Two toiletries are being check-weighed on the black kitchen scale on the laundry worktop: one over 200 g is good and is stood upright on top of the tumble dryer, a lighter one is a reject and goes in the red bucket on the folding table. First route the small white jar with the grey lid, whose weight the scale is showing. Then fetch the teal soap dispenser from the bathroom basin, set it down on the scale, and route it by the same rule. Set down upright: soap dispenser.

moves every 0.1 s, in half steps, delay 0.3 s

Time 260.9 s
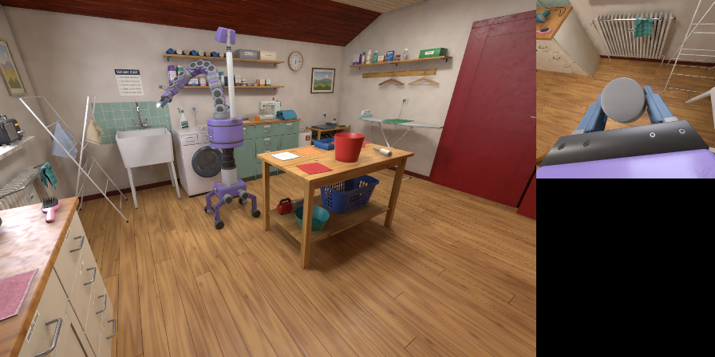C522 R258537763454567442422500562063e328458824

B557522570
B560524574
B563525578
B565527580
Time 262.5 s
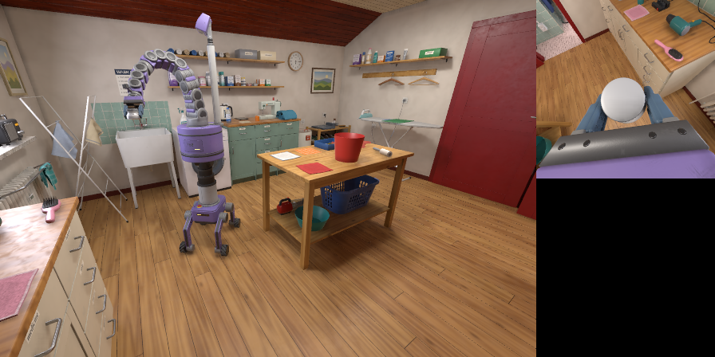C522 R317537562519567428403500475063e311458655

B550519561
B546517556
B541516550
B536514545
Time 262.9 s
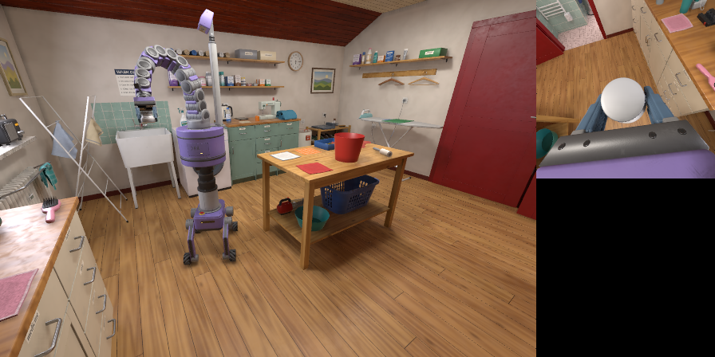C522 R355537530533567434411500455063e329458619

R501496504 B531511539
B526509532
B521507525
B515505518
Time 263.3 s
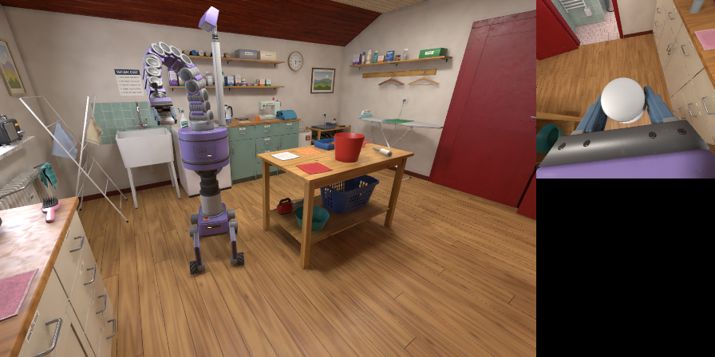C522 R387537511543567440419500442063e347458596

B509503511
B504501505
B504500503
B508499505
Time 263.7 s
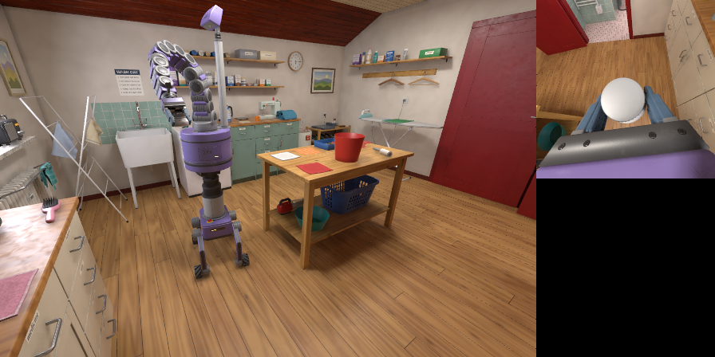C522 R404537504548567443424500436063e357458584

B514498509
B521497513
B527497517
B532496521
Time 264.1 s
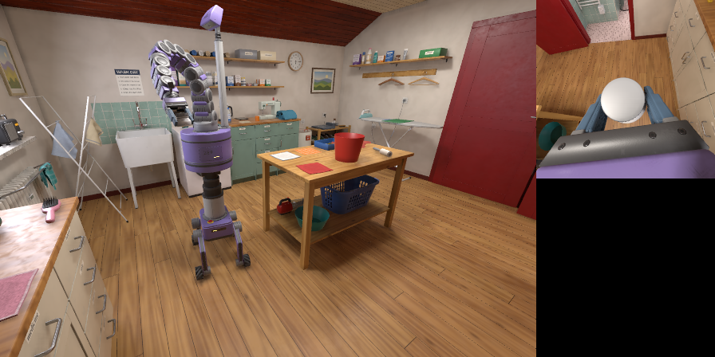C522 R407537502549567444425500434063e359458582

B537495525
B543495529
B548495532
B553494534
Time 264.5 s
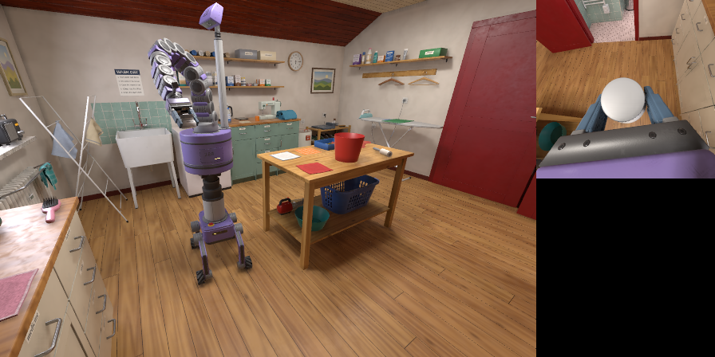C522 R417537492552567446428500431063e365458569

B557493537
B560493540
B563493542
B566493543
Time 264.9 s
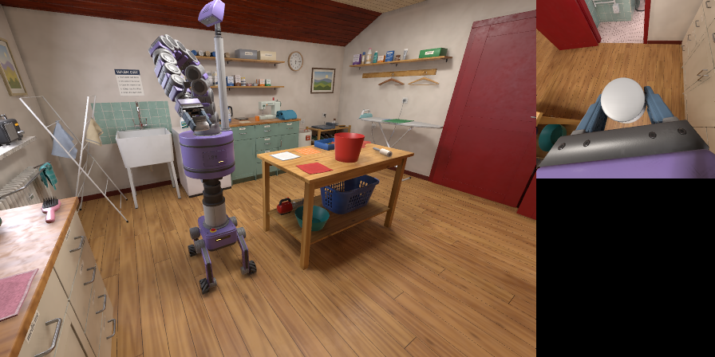C522 R437537475557567452435500424063e378458547

B569493545
B571493547
B572493547
B573492548
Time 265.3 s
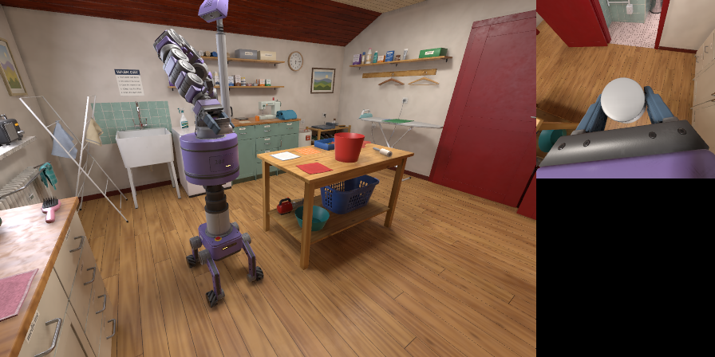C522 R465537456562567459445500417063e397458520

B574492548
B573493548
B572493548
B571493547
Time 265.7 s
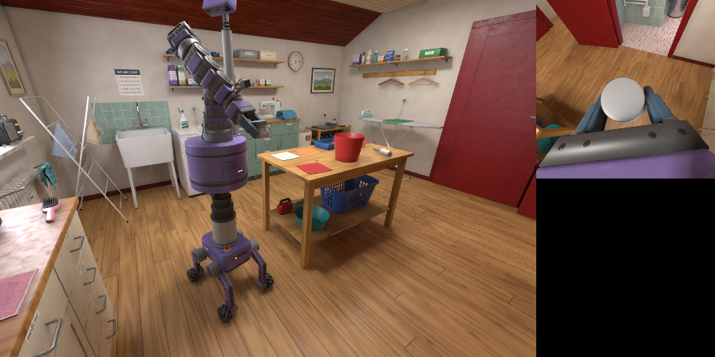C522 R500537438567567468457500410063e424458492

B570493546
B568493544
B565493543
B561493540
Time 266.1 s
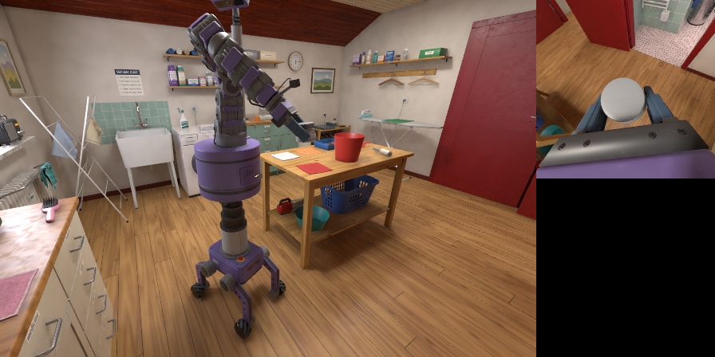C522 R538537426571567478471500404063e455458468

B558493538
B554494535
B550494533
B545495530
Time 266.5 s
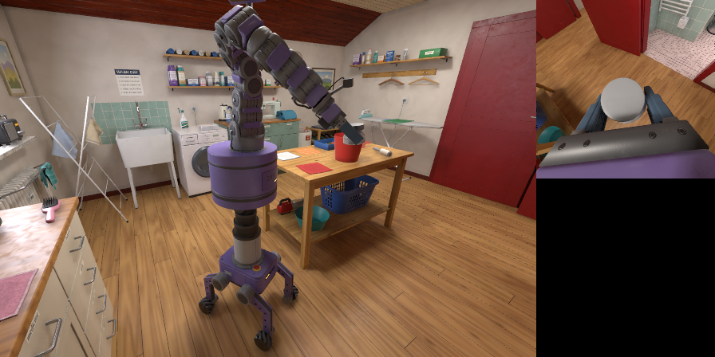C522 R573537419573567488483500401063e485458451

B539495526
B534496522
B529496519
B523497516
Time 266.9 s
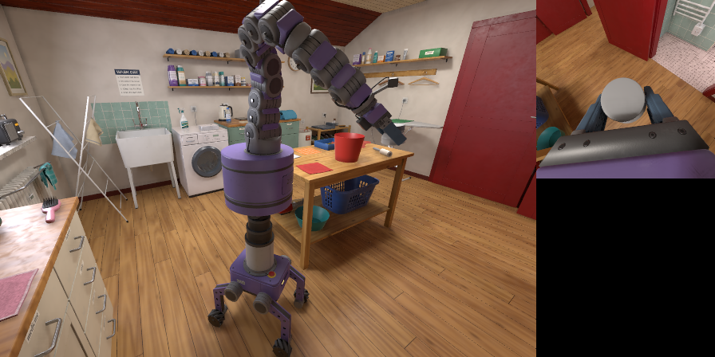C522 R601537417574567495494500400063e510458440

B517498512
B511499507
hold
B504500504
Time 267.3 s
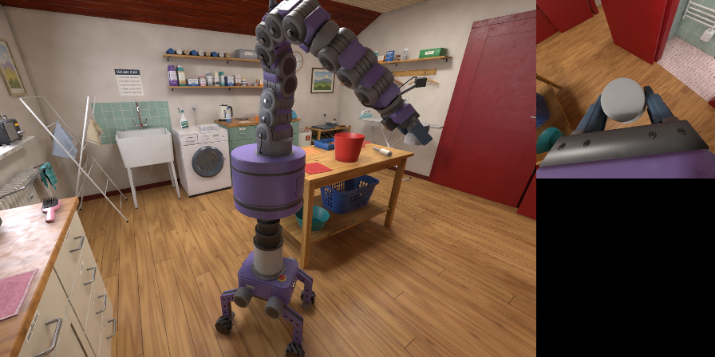C522 R617537418574567500499500400063e525458434

B511499512
B520499523
B529499533
B538500542
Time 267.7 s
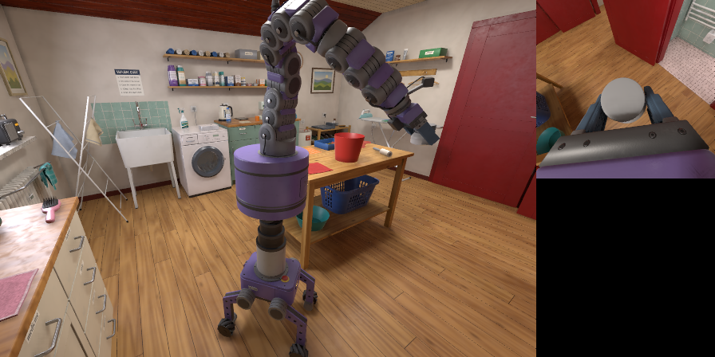C522 R621537418575567501501500400063e529458433

B546500550
B553501558
B558501565
B563501570
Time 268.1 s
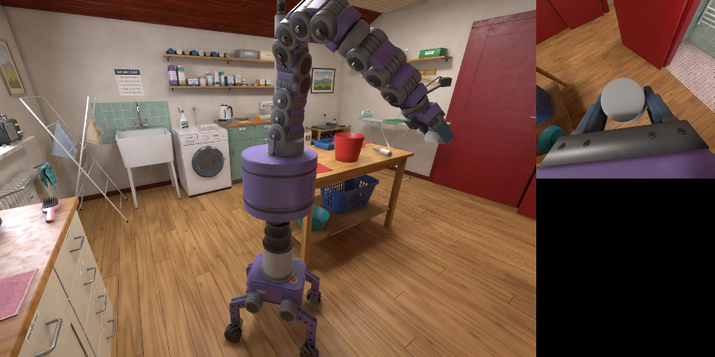C522 R639537425574567508510500401063e546458432

B567502574
B569502577
B570502578
B570502578
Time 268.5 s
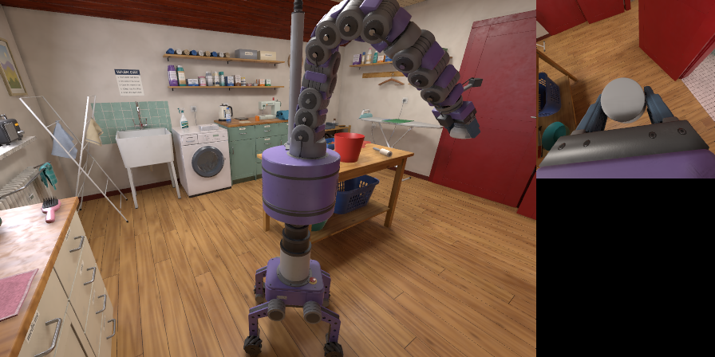C522 R674537445571567522529500404063e582458435

B568502576
B565502573
B561501568
B556501563
